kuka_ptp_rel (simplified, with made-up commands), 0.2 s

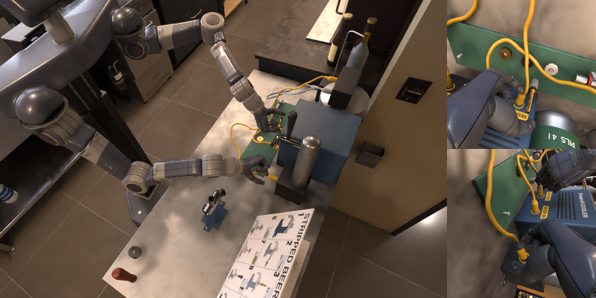R joints -4 38 -12 69 32 -57 -86, 659 -24 56, 68 -8 -73, 12 99 0, 13, tips 15 26 124, 17 65 124, 7 44 74, -10 40 66, -21 39 60. L joints 32 85 -103 75 58 -58 -75, 650 222 85, 76 50 -41, 10 54 84, 34, tips 15 -13 124, 20 -81 125, 6 -44 74, -10 -40 66, -21 -39 60. Torso joints 590. Base. Camera 752 -452 893, -28 49 -83, 93 37 -9

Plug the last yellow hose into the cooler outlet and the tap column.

R: PTP_REL {A1 -0.04, A2 1.13, A3 0.10, A4 -1.53, A5 0.39, A6 0.25, A7 -0.38}
R: GRIP(14.5)
L: PTP_REL {A1 -1.04, A2 -0.22, A3 0.19, A4 -1.52, A5 0.31, A6 0.13, A7 -0.56}
L: GRIP(33.4)
L: SET_index({index_x -1.5, index_y 0.6, index_z 0.2})
SET_base({forward -0.3, left 0.1, turn_left 0.02})
